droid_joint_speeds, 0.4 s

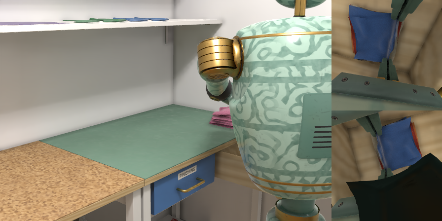R joints 22 26 -28 97 85 -114 -63, 402 -175 718, -11 31 -94, 76 64 12, 3. L joints 74 -12 -116 79 92 -88 78, 330 -92 720, 6 10 -99, -76 -64 -12, 3. Torso joints 304. Base. Camera -1004 572 1312, 96 -16 -24, -17 -99 0

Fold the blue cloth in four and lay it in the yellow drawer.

[0.02, 0.00, -0.02, -0.04, 0.02, -0.03, 0.01, 0.84, -0.02, 0.04, 0.01, 0.03, -0.07, 0.07, -0.02, 0.84, 0.000, 0.000, 0.000, 0.000]
